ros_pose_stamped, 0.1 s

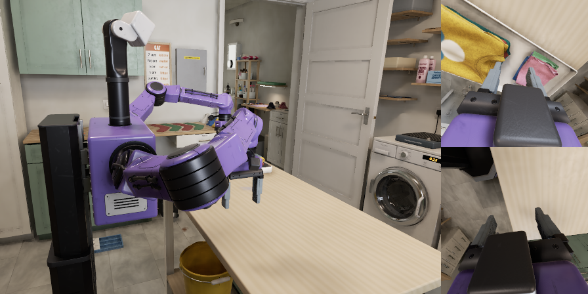R 340 -264 1012, 0 0 -100, 100 4 0, 85. L 569 403 997, 1 -7 -100, -94 -33 2, 56. Base. Camera -8 -959 1357, 37 90 -24, 93 -37 2
right_pose: {position: {x: 0.3405, y: -0.2639, z: 1.0120}, orientation: {x: -0.694, y: -0.720, z: 0.002, w: 0.001}}
right_gripper: {position: 0.0851}
left_pose: {position: {x: 0.5694, y: 0.4031, z: 0.9973}, orientation: {x: 0.817, y: -0.576, z: 0.022, w: 0.026}}
left_gripper: {position: 0.0557}
base: {forward: 0.0000, left: 0.0000, turn_left: 0.000}

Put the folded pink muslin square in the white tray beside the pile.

right_pose: {position: {x: 0.3405, y: -0.2640, z: 1.0120}, orientation: {x: -0.694, y: -0.720, z: 0.002, w: 0.001}}
left_pose: {position: {x: 0.5496, y: 0.4223, z: 0.9950}, orientation: {x: 0.870, y: -0.490, z: 0.024, w: 0.052}}
left_gripper: {position: 0.0542}
